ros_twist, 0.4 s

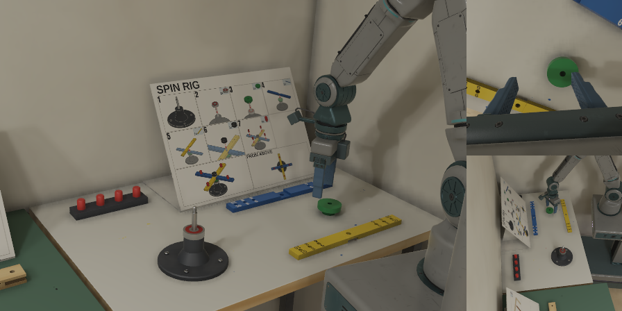R 463 47 79, 0 1 -100, 67 -74 0, 74. Camera -607 749 641, 85 -38 -37, -39 -92 5

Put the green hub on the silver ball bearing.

twist: {linear: {x: 0.018, y: -0.061, z: -0.079}, angular: {x: -0.01, y: 0.00, z: 0.01}}
gripper: {position: 0.074}
